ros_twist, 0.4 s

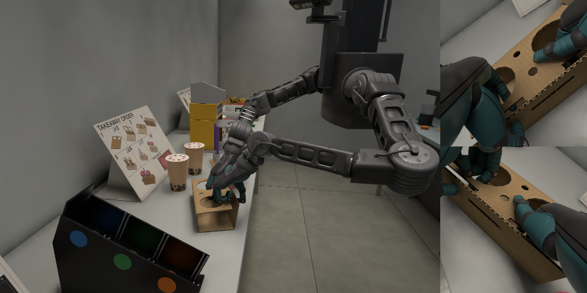R 488 244 786, -20 17 -97, 86 50 -9, 0, tips 54 105 72, 21 103 125, 0 87 123, -13 104 122. L 491 370 808, -5 0 -100, -100 -1 5, 11, tips 17 -21 107, 19 -52 107, 6 -44 72, -10 -40 65. Camera 515 1173 1246, 0 -96 -30, -100 0 0

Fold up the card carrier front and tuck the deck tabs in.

right_twist: {linear: {x: 0.000, y: 0.000, z: 0.000}, angular: {x: 0.00, y: 0.00, z: 0.00}}
right_gripper: {position: 0.000}
right_thumb: {thumb_x: 0.000, thumb_y: 0.000, thumb_z: 0.000}
right_index: {index_x: 0.000, index_y: 0.000, index_z: 0.000}
right_middle: {middle_x: 0.000, middle_y: 0.000, middle_z: 0.000}
right_ring: {ring_x: 0.002, ring_y: 0.001, ring_z: -0.003}
left_twist: {linear: {x: 0.000, y: 0.000, z: 0.000}, angular: {x: 0.00, y: 0.00, z: 0.00}}
left_gripper: {position: 0.000}
left_thumb: {thumb_x: -0.001, thumb_y: -0.005, thumb_z: 0.001}
left_index: {index_x: -0.003, index_y: -0.008, index_z: 0.002}
left_middle: {middle_x: 0.000, middle_y: 0.000, middle_z: -0.005}
left_ring: {ring_x: 0.000, ring_y: 0.000, ring_z: -0.003}
